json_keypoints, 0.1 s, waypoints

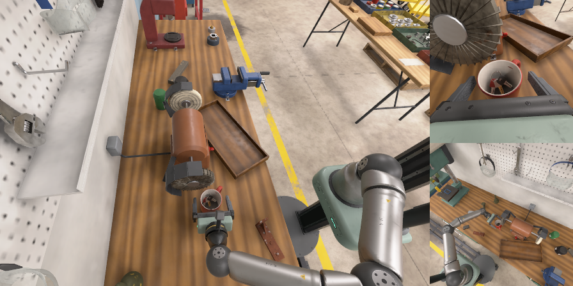R 608 -11 75, -3 -88 -47, -100 4 -1, 110. Camera 675 210 802, -13 -54 -83, -99 14 7
{"arm": {"points": [612.0, 95.3, 131.0, 672.7, -13.8, 76.0, 543.2, -8.0, 74.3]}}

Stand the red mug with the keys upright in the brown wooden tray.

{"arm": {"points": [617.8, 87.3, 132.4, 672.2, -19.4, 67.2, 543.2, -6.4, 67.1]}}
